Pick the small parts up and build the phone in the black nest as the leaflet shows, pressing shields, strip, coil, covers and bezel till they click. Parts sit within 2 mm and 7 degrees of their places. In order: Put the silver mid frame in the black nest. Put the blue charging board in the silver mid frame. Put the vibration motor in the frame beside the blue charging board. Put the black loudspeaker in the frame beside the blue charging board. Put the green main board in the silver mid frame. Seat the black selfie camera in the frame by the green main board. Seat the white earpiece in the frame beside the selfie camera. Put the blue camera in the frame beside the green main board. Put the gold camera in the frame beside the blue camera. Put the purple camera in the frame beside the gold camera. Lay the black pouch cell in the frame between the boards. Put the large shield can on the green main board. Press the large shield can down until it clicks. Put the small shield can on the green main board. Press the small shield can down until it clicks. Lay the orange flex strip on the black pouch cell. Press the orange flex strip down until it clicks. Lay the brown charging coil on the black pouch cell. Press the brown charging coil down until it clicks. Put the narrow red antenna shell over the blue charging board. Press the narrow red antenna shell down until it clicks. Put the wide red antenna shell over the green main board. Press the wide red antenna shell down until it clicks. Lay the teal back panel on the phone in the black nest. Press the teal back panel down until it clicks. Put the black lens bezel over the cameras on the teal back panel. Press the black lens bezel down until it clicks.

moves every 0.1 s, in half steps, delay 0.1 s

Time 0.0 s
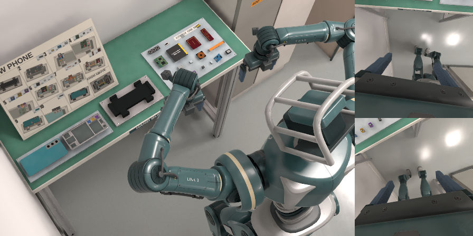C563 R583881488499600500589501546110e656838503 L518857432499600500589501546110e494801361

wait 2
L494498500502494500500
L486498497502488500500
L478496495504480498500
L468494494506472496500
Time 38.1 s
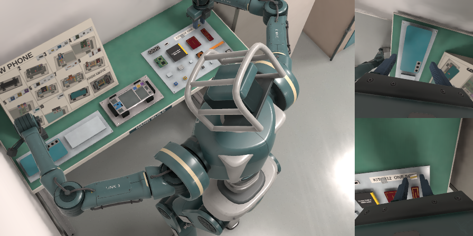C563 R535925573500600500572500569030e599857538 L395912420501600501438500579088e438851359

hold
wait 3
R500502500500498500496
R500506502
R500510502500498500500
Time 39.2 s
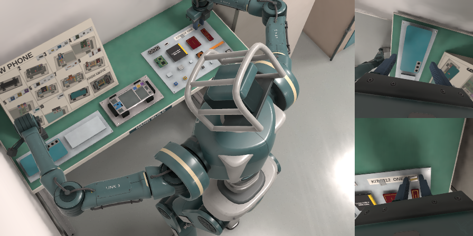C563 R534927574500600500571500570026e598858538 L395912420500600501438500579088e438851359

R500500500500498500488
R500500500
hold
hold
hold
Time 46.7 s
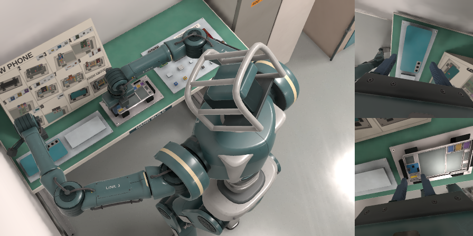C563 R461918468500600500579500562036e528859503 L395912420500600501438500579088e438851359

hold
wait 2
R508492505500500500497
R517484513
R538484529
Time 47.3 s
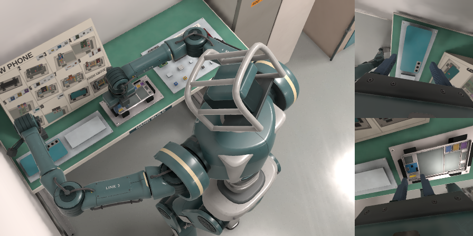C563 R463917469500600500579500562033e528858504 L395912420501600501438500579088e438851359

R561492542
R577496553
R584500560
R588502562
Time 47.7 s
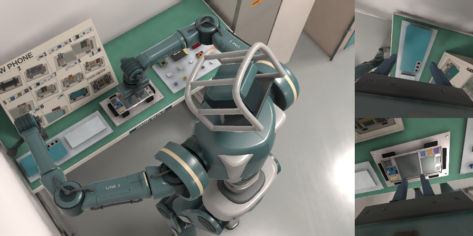C563 R476915479499600500579500562033e538857516 L395912420501600501438500579088e438851359

R588502562
R588500562498500498500
R590500562
R588502560
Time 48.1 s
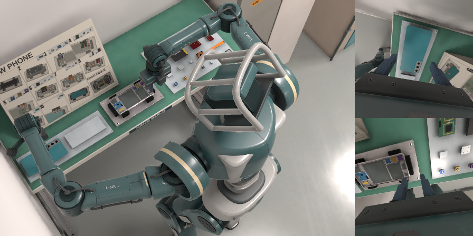C563 R496915493499600500579501562033e557856530 L395912420501600501438500579088e438851359

R588502562
R590500562
R590500562
R588502562
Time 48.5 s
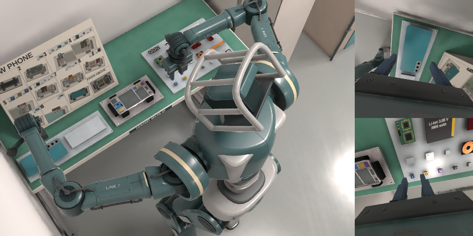C563 R515915506499600500579501562033e580855537 L395912420501600501438500579088e438851359

R588502562
R588500562500502498500
R588500560
R588500562
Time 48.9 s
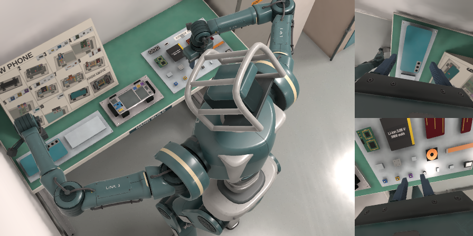C563 R535916520499600500579501561033e604854537 L395912420501600501438500579088e438851359

R588500562
R588502562
R584504558
R577512553
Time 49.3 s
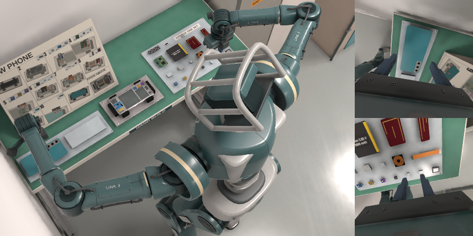C563 R554916533499600500579500561033e626852531 L395912420501600501438500579088e438851359

R563520542
R538528527
R517532511
R506524504
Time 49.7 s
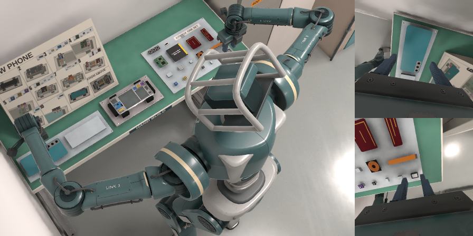C563 R565921541499600500579500561033e637851525 L395912420500600501438500579088e438851359

hold
R500502500
hold
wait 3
R498504498500500500496
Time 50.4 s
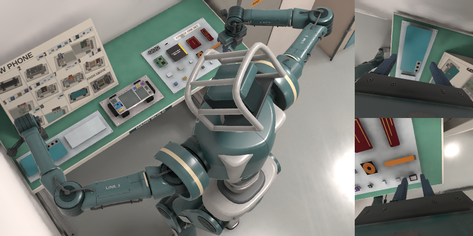C563 R565923542500600500579500561033e636851525 L395912420500600501438500579088e438851359

R498508498
R500510500
R500510500
R500508500
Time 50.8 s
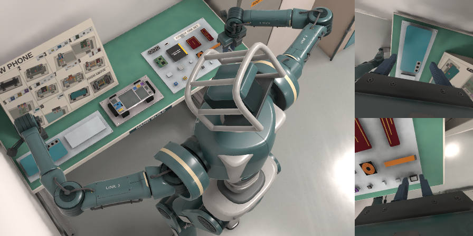C563 R565925541500600500579500561029e636851525 L395912420501600501438500579088e438851359

R500504500
hold
R500500500500498500488
hold
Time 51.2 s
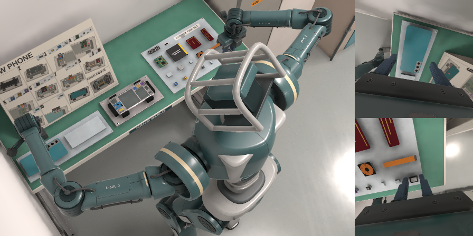C563 R565926541500600500579500561029e636852525 L395912420500600501438500579088e438851359

hold
hold
hold
R500500500500502500496
hold
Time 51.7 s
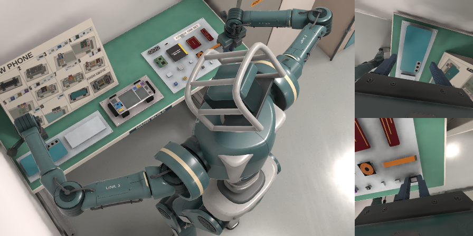C563 R565926541500600500579500561020e636852525 L395912420500600501438500579088e438851359

hold
R500486500
R494470498
R473458484
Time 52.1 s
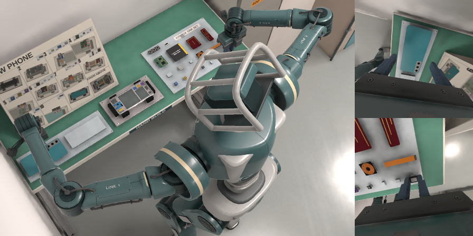C563 R565923541500600500579500561020e636851525 L395912420501600501438500579088e438851359

R450456471
R427470459e441498536
R409488450
R403496447
